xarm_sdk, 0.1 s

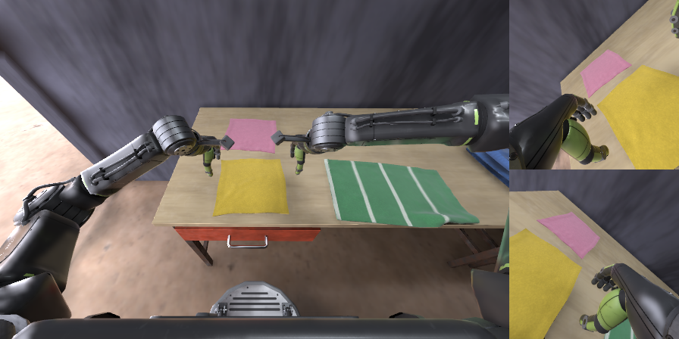R 492 -136 952, 0 0 -100, 100 0 0, 60, tips 15 9 124, 21 84 126, 4 85 125, -12 85 122, -28 87 110. L 485 139 950, 0 0 -100, -99 10 0, 60, tips 15 -9 124, 21 -84 126, 4 -84 125, -12 -85 121, -27 -87 109. Base. Head 0 49. Camera 101 4 1361, 66 0 -75, 0 -100 0
right.set_servo_cartesian([491.9, -135.8, 951.7, -179.9, 0.2, 89.9])
right.set_gripper_position(534)
right.move_thumb(14.9, 9.3, 124.5)
right.move_index(21.0, 84.4, 125.6)
right.move_middle(3.7, 84.8, 125.1)
right.move_ring(-12.2, 84.9, 121.5)
right.move_little(-27.9, 86.7, 109.6)
left.set_servo_cartesian([484.7, 138.6, 950.3, -179.9, -0.2, -95.8])
left.set_gripper_position(533)
left.move_thumb(14.9, -8.9, 124.4)
left.move_index(20.9, -83.9, 125.6)
left.move_middle(3.9, -84.4, 125.4)
left.move_ring(-12.2, -85.2, 121.3)
left.move_little(-27.2, -87.2, 109.3)
base.move(0.0, 0.0, 0.0)
head.move(0.0, 48.7)

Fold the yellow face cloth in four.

right.set_servo_cartesian([492.0, -136.5, 951.6, -179.9, 0.1, 89.9])
right.set_gripper_position(538)
right.move_thumb(15.0, 8.9, 124.5)
right.move_index(21.0, 84.6, 125.6)
right.move_middle(3.7, 84.0, 125.1)
right.move_ring(-12.2, 84.7, 121.5)
left.set_servo_cartesian([484.8, 138.0, 950.4, -179.9, -0.1, -95.8])
left.set_gripper_position(534)
left.move_thumb(15.1, -9.5, 125.0)
left.move_index(20.8, -84.0, 125.6)
left.move_middle(3.9, -84.5, 125.4)
left.move_ring(-12.2, -85.4, 121.3)
left.move_little(-27.0, -87.2, 109.3)
base.move(0.1, 14.0, 0.0)
